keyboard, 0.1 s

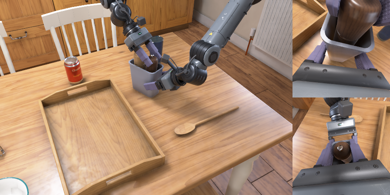R 22 525 815, 59 66 -47, -62 -1 -79, 47. L 26 623 807, -65 55 52, 62 -2 79, 75. Base. Camera 1444, -1 66 75, 100 1 0

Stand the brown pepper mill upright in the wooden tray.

R> x10 L> s1 x9
